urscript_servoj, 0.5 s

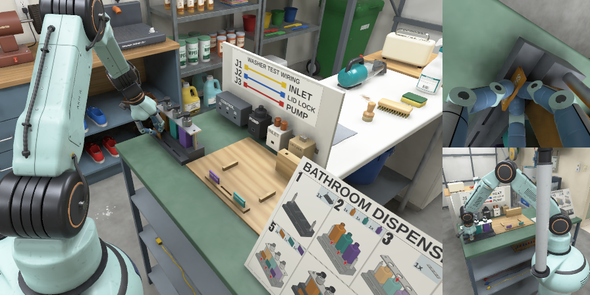R joints -39 39 97 -37 34 83, 496 310 44, 34 -10 -93, 90 -23 36, 2, tips 0 -12 146, 6 4 147, -7 5 146. Torso joints 319. Base. Camera -121 -491 679, 63 51 -59, 63 -78 1
servoj([-0.6806, 0.6886, 1.6905, -0.6520, 0.5872, 1.4533])
rq_move(251)
set_thumb([0.000, -0.012, 0.146])
set_index([0.006, 0.004, 0.147])
set_middle([-0.007, 0.005, 0.146])
set_torso([0.319])
set_base([0.000, 0.000, 0.0000])

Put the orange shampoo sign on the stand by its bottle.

servoj([-0.6703, 0.6919, 1.7045, -0.6728, 0.5512, 1.4736])
rq_move(255)
set_thumb([0.000, -0.007, 0.144])
set_index([0.002, 0.001, 0.144])
set_middle([-0.002, 0.001, 0.143])
set_base([0.000, 0.000, -0.0001])
